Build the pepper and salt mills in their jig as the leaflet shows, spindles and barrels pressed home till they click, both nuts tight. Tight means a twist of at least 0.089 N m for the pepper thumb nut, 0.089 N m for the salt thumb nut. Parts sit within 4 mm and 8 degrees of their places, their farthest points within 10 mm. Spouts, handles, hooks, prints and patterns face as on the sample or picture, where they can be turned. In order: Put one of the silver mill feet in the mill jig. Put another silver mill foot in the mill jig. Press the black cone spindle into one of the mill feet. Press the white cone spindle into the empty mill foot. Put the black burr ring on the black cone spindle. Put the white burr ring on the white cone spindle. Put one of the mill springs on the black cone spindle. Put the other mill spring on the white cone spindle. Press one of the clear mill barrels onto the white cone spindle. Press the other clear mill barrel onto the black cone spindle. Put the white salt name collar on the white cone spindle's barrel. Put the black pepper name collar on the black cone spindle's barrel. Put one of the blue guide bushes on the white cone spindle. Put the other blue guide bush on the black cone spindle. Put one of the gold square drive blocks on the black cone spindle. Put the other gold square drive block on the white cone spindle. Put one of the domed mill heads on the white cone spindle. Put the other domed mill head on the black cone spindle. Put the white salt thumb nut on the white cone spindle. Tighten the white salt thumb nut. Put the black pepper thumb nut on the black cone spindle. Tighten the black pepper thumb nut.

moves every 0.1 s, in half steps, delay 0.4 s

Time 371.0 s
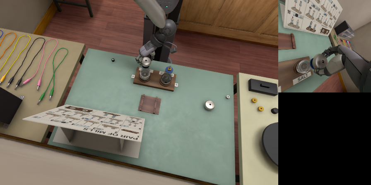C567 R513678374500600501407501463047t513509605i520568605m505569605r492533550e484593419

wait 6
R502500501500492500500
R502502501500480500500
R502502501500468500500
R502504501500462500500
R502502501500458500500
R502502501500458500500
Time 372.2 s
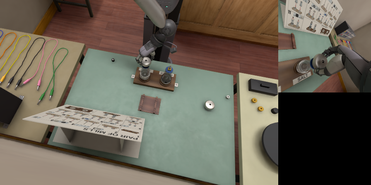C567 R513678374500600501408501461047t513509605i520568605m505569605r492530552e484593419

R502502501500456500500
R502502501500456500500
R502502501500456500500
R500502500500456500500
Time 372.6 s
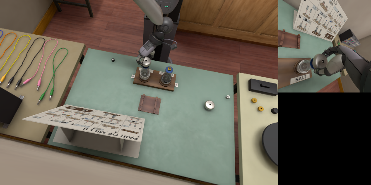C567 R513679374500600501417500444047t513509605i520568605m505569605r492530552e481592421

R500504500500456500500
R502502501500456500500
R502502501500456500500
R502500501500458500500
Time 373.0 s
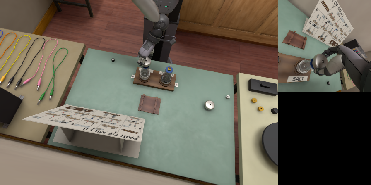C567 R513679374500600501433500426047t513509605i520568605m505569605r492530552e477591424

R502500501500458500500
R502500501500458500500
R502500501500458500500
R502502501500456500500
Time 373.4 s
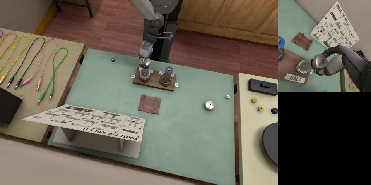C567 R513679374500600501453500412047t513509605i520568605m505569605r492530552e472591426

R502502501500456500500
R502502501500458500500
R502504501500458500500
R501504502500458500500
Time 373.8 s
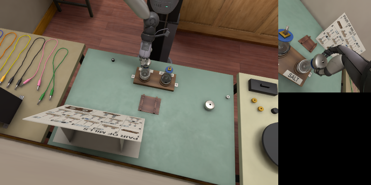C567 R513679374500600501475501403047t513509605i520568605m505569605r492530552e467592429

R502504501500458500500
R502504501500458500500
R502498501500502500500
hold
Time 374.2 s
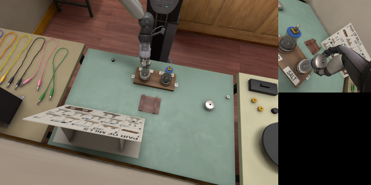C567 R513680374499600501498501400047t513509605i520568605m505569605r492530552e462593432

hold
hold
hold
hold
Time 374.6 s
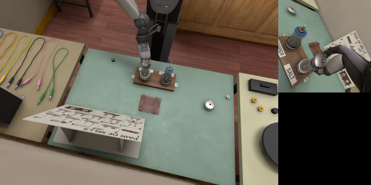C567 R513680374499600500511501401046t518509605i520568605m505568605r492530552e460593434

R502500501
hold
hold
R502500501500514500500
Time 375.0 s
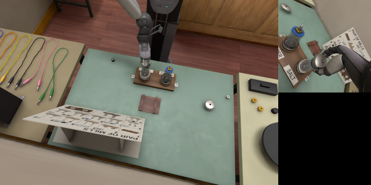C567 R513680374499600501506501400046t516509605i520568605m505568605r492530552e461593433

R502500501500530500500
R502500501500542500500
R502500501500546500500
R502498501500546500500
R502498501499542502500
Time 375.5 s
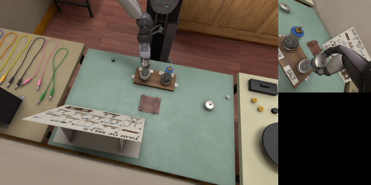C567 R513680374500600501503501400046t515509605i520568605m505568605r492530552e461593433

R502498501499530502500
hold
hold
R502500501500502500500
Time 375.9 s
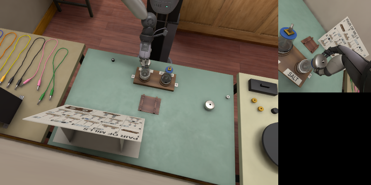C567 R513680374500600501478501402046t514509604i520568605m505569605r492530552e465592430

hold
hold
Rt500510499i499495499m500495499
Rt501500500i500501500m500499500
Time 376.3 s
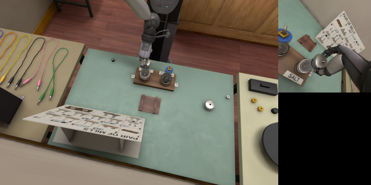C567 R513680374499600501468500405046t514509604i520568605m505569605r492530552e469591428

Rt500499500i500502500m500501500
Rt500498500i500503500m500503500
Rt500497500i500504500m500504500
Rt499493500i500508500m500508500r500501501
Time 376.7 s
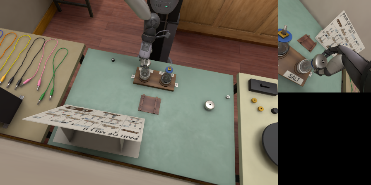C567 R513680374500600501468501405047t514509604i520568605m505569605r492530552e469591428

Rt499489500i500511500m500511500r500502502
Rt499492500r500503502
Rr500503502
Rr500502502
hold
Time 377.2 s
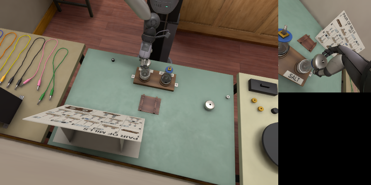C567 R513681374499600501468501405057t514504605i520574605m505574605r492530552e469591428

hold
R502472501
R502446501
R502430499e485478535
